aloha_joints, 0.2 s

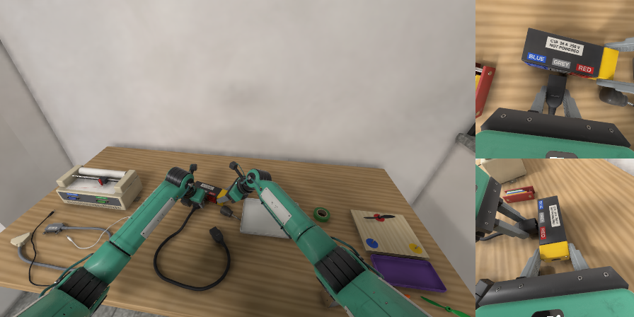R joints 50 -3 -41 50 -120 58 -46, 759 109 838, 25 68 -69, 94 -35 0, 55. L joints 38 21 -32 81 -147 84 9, 718 212 825, 34 -11 -93, -30 -95 0, 33. Torso joints 669. Camera 140 7 1476, 81 5 -58, 7 -100 0
[0.667, 0.375, -0.565, 1.416, -2.567, 1.463, 0.158, 0.30, 0.872, -0.045, -0.708, 0.875, -2.095, 1.006, -0.811, 0.50, 0.669]

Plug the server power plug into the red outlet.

[0.660, 0.367, -0.578, 1.436, -2.575, 1.461, 0.164, 0.21, 0.872, -0.052, -0.714, 0.843, -2.099, 0.999, -0.831, 0.41, 0.668]
